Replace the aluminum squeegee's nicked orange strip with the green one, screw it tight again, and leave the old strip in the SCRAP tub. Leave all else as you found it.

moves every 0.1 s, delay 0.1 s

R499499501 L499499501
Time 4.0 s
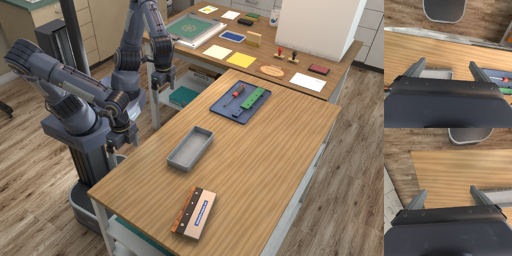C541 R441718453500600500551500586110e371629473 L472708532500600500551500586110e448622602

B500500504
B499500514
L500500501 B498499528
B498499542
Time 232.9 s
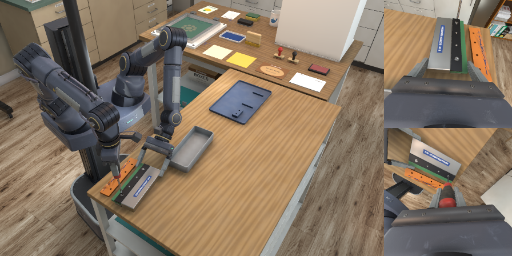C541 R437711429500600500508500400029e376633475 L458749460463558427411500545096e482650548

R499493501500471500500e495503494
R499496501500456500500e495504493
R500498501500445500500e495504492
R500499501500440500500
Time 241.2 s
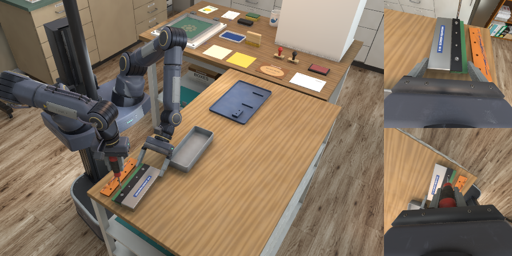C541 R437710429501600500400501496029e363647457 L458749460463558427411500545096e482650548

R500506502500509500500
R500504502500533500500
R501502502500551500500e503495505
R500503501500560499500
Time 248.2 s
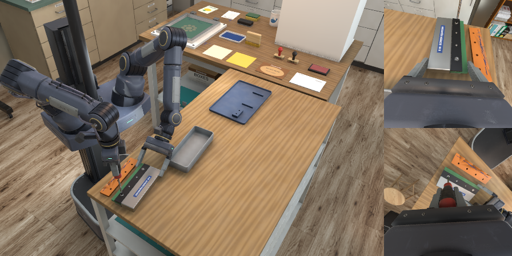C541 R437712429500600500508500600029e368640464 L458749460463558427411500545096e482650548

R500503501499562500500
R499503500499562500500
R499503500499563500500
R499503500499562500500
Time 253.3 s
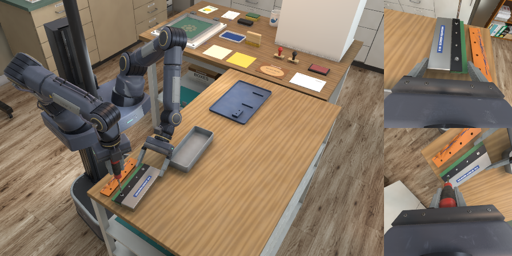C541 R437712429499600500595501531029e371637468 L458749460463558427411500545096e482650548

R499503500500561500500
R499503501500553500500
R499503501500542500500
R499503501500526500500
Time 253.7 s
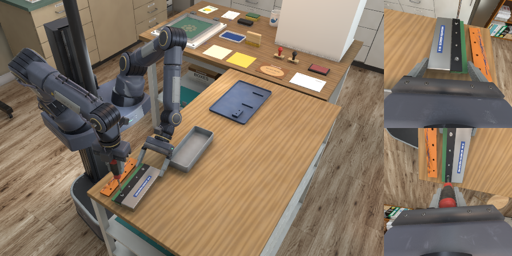C541 R437712429499600500593501462029e373635471 L458749460463558427411500545096e481650548

hold
hold
hold
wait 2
R499503501500521500500
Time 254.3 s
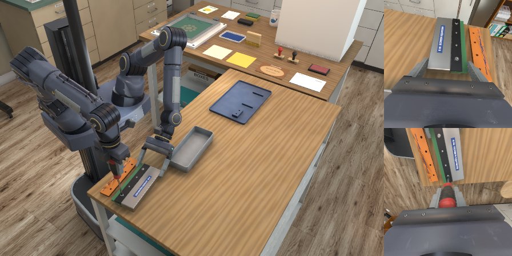C541 R437712429499600500583501444029e374635472 L458749460463558427411500545096e482650548

R499503501500537500500
R499503501500536501500e504500500
R499503501500526500500
R499503501500515500500
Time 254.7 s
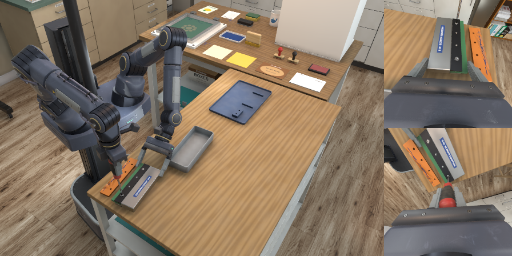C541 R437712429499600500555501417029e374634472 L458749460463558427411500545096e482650548

hold
hold
hold
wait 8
R499503501500498500500
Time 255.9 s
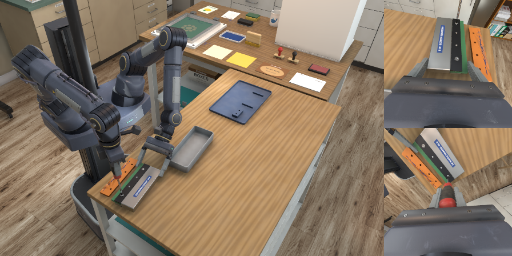C541 R437712429499600500549501413029e375634473 L458749460463558427411500545096e482650548

R499503501500494500500
R499501501500493500500
R499498501500495500500
R499494501
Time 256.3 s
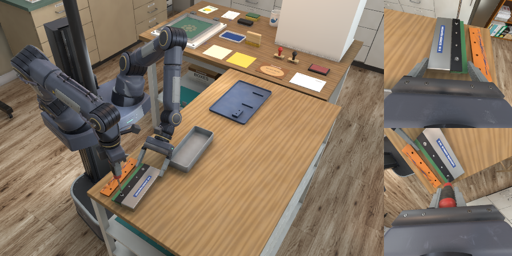C541 R437712429499600500555501417029e374634472 L458749460463558427411500545096e482650548

R499490501
R499491501500500500500
L499499501500500500510
R500499501 L499499501500500500508
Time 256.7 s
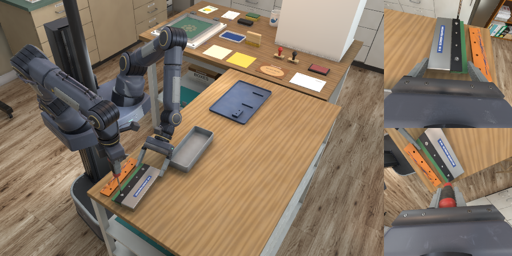C541 R437709429499600501556501417029e374634473 L458749460463558427411500545096e482650548

hold
hold
L500500501
hold
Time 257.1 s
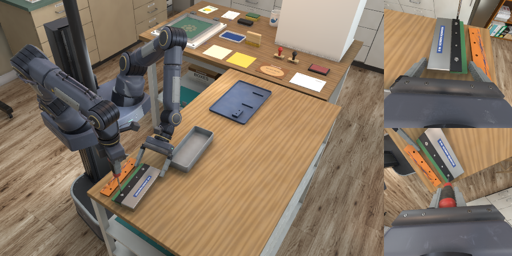C541 R437709429499600501556501417029e374634473 L458748460463558427411500545104e482650548

hold
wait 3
R499497499502492499500 L502495507
R498496498504483498500 L506489513
R499493499505473496500 L509484519
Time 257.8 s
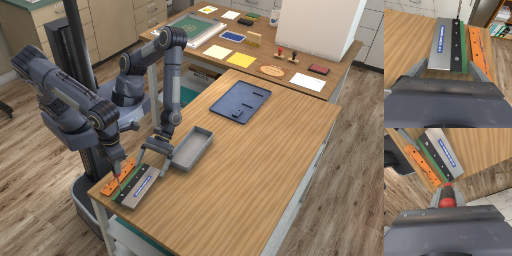C541 R437709429500600501559501419029e374634472 L458748461463558427411500545104e482650548

R503490503506468494500 L509482521499500500500
R506490507507465492500 L509475520498500501500
R509491510506464491500 L507466516498501501460
R510493512505464490500 L501449506498501501460
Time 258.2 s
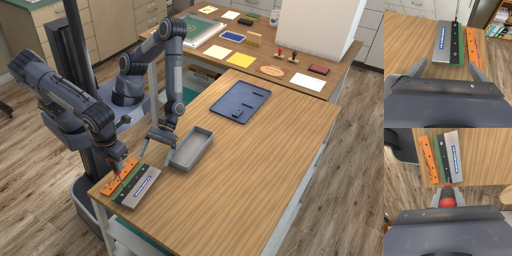C541 R438706430506599513590500457029e372637468 L463739469463556426411500545104e480641560

R510494514505464490500 L496435495497500501460
R510497514505465489500 L489432481497500501500
R512498514504465487500 L485440472497500501464
R511501514503466486500 L484461471498500502500
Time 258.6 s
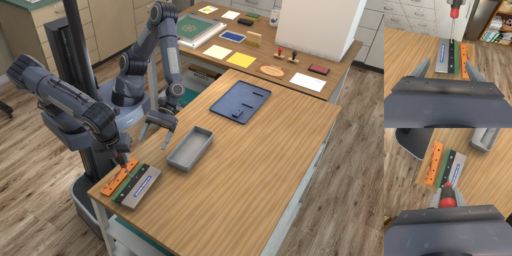C541 R443704435511596524599487505029e371640465 L460714465462553424411500545075e469631567

R511501515503465485500e497511488 L486479475498500502500
R511504516502466485500e498513487 L492494486498500501500
R511506515502467484500 L497498495
R508507512501468483500 L499499500
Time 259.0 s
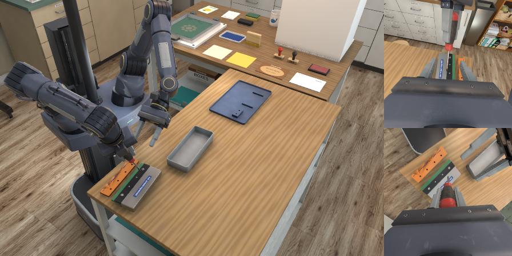C541 R447705440517593533583469545029e370643461 L456706456461551423411500546060e467631565

R505508508501469482500
R502506504500475485500
R500504501500483489500 L500500501
R499501500500491494500
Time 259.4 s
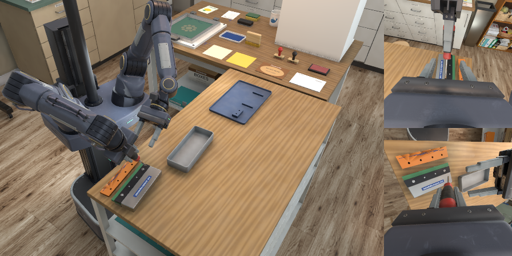C541 R450709443522587543545451575029e368648456 L456706456461550423411500545060e467631564

hold
R500499501
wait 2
L499500500
L498502497
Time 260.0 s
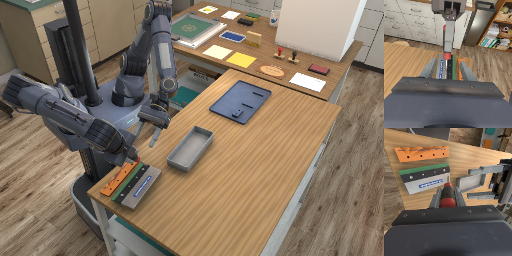C541 R450709443523586545540450577029e368649455 L456706456461550423411500545060e467631564

L495506490500499501500
L492510483501499501500
L489514478
L488514476
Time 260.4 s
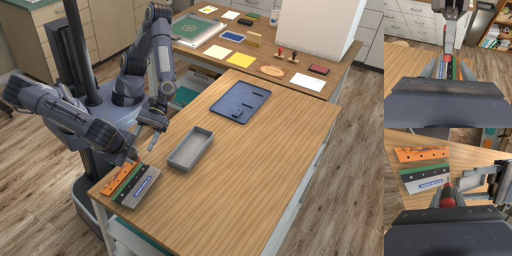C541 R450709443523587545540450577029e368649455 L453709451461551423411499545060e467634558

L490512482
L493508489500499501500e497506485
L497503495e497503491
L499500499500500500500
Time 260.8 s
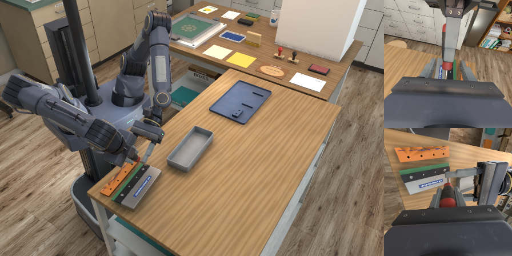C541 R450709443523587545540450577029e368649455 L450714443461551423410498544060e466637551

hold
hold
hold
L500499502500500500460
L500499501500500500460
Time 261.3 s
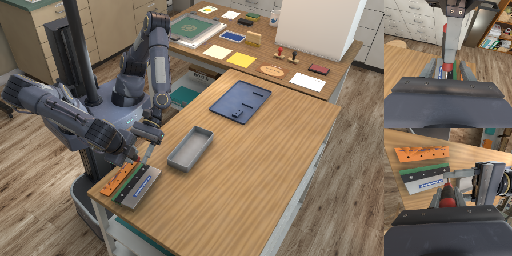C541 R450709443523587545540450577029e368649455 L450714443461551423410498544060e466637551

L500499501500500500460
hold
L499499502500500500460
L499499502500500500470
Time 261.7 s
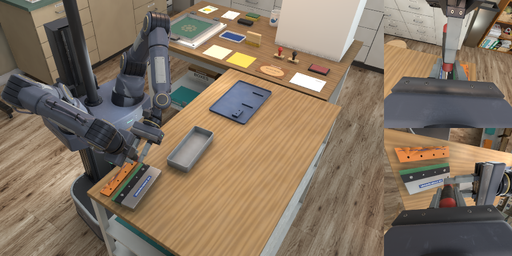C541 R450709443523586545540450577029e368649455 L450714443461551423410498544027e466637551

hold
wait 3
R500499501499500500526
hold
hold
